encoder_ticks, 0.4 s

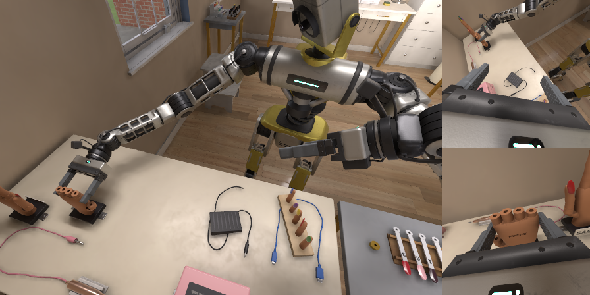R joints 46 39 -8 32 -67 40 -88, 675 -511 913, 96 20 -19, 21 -98 0, 86. L joints 76 39 -43 106 112 -82 124, 403 48 1161, -2 -78 -63, -82 37 -44, 110. Torso joints 398. Base. Camera 725 33 1471, -59 -31 -74, -47 88 1
2568,2492,1959,2414,1291,2506,1050,86,2917,2493,1556,3258,3321,1112,3460,110,398,0,0,2048

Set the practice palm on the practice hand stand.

2567,2493,1953,2417,1287,2503,1060,106,2918,2493,1556,3258,3321,1112,3460,110,398,0,0,2048
